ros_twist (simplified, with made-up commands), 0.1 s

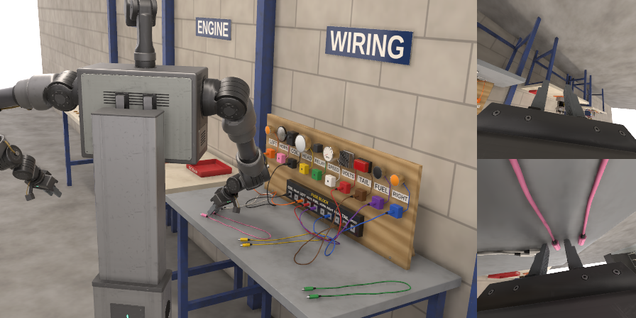R 623 -114 17, 35 54 -76, -83 55 1, 30. L 383 487 137, 69 -18 -71, 26 97 0, 30. Base. Camera -1514 -485 865, 95 12 -27, 13 -99 3

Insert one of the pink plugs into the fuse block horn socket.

right_twist: {linear: {x: 0.000, y: 0.000, z: 0.000}, angular: {x: 0.00, y: 0.00, z: 0.00}}
right_gripper: {position: 0.000}
left_twist: {linear: {x: 0.000, y: 0.000, z: 0.000}, angular: {x: 0.00, y: 0.00, z: 0.00}}
left_gripper: {position: 0.030}
cmd_vel: {linear: {x: 0.000, y: 0.000}, angular: {z: 0.00}}
